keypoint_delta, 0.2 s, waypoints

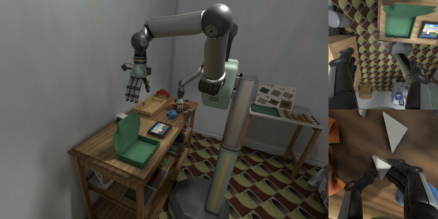R 206 772 1629, -2 100 5, 16 6 -99, 22, tips 0 -21 145, 23 21 147, 0 19 147, -23 17 146. L -100 275 739, 0 100 0, 40 0 91, 126, tips 0 76 145, 23 -74 147, 0 -74 147, -23 -74 147. Base. Camera 798, 3 43 90, 100 -6 0

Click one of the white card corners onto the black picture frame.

R500484500501501495499500504t500502499i500498500m500498500r500500500 L500500500 B500500500
